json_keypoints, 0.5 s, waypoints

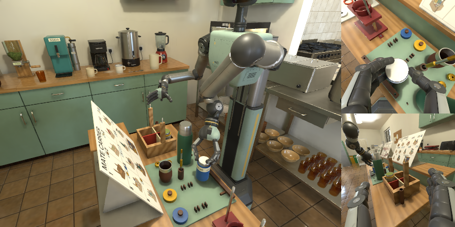R 449 -197 188, 50 87 -3, 87 -50 -1, 126, tips 0 -75 145, 23 74 147, 0 74 147, -23 74 147. L 464 335 130, 47 43 -77, 68 -73 0, 47, tips 0 30 144, 23 -17 144, 0 -34 147, -23 -32 147. Base. Camera 851 810 682, -38 -79 -48, -90 43 0
{"right": {"points": [389.1, -301.2, 191.8, 385.8, -160.8, 188.5, 512.3, -233.8, 187.6], "thumb": [0.0, -75.3, 145.1], "index": [23.0, 73.6, 146.7], "middle": [0.0, 73.6, 146.7], "ring": [-23.0, 73.6, 146.7]}, "left": {"points": [407.6, 282.5, 222.5, 486.7, 310.2, 130.3, 441.1, 359.2, 130.2], "thumb": [0.0, 30.3, 144.2], "index": [23.0, -17.1, 143.9], "middle": [0.0, -34.4, 147.0], "ring": [-23.0, -32.1, 146.7]}, "base": [0.0, 0.0, 0.000]}

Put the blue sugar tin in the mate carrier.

{"right": {"points": [389.2, -303.5, 191.9, 385.2, -163.1, 188.1, 512.0, -235.6, 187.3]}, "left": {"points": [368.7, 209.7, 278.9, 412.8, 278.7, 187.5, 362.5, 291.0, 187.1], "thumb": [0.0, 11.3, 139.2], "index": [23.0, -18.8, 143.8], "middle": [0.0, -14.6, 142.8], "ring": [-23.0, -16.3, 143.7]}, "base": [0.4, -0.4, 0.000]}
